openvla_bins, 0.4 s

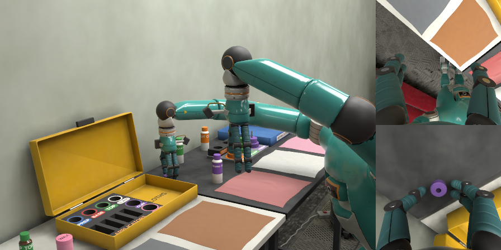R -71 177 1650, 2 97 24, 38 22 -90, 49, tips 0 -34 146, 12 32 146, -12 32 146. L 121 78 1114, 3 97 24, -9 -24 97, 126, tips 0 75 145, 12 -74 147, -12 -74 147. Base. Camera 597, -3 -97 -24

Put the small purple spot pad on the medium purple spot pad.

128 134 130 128 128 128 98 128 128 128 128 128 128 128 128 128 128 128 128 128 128 128 255 128 128 128 128 128 128 128 128 128 128 128 128
